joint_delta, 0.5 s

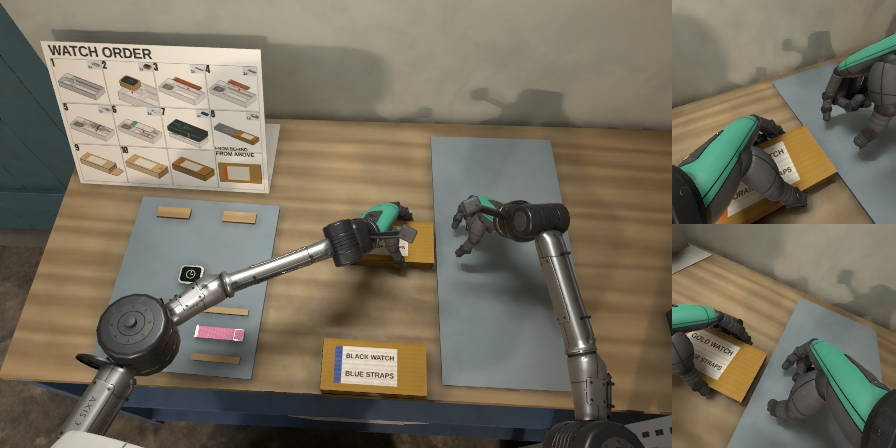R joints 81 61 -60 76 89 -69 17, 621 -350 55, -19 32 -93, 98 2 -20, 34, tips 15 13 125, 15 80 126, 6 44 74, -10 40 66, -22 39 59. L joints 97 -9 -94 53 62 -44 79, 622 -248 29, -5 -48 -88, -99 10 1, 86, tips 15 8 124, 21 -93 126, 4 -92 126, -12 -91 122, -28 -96 107. Torso joints 172. Base. Camera 186 -154 907, 47 4 -88, 6 -100 -2

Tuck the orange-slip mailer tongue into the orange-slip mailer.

R587570530635377417516499t500500500i500500500m500500500r500500500l500500500 L531508523520517455486507t500504499i500497500m500498500r500496500l499497499 B500500500
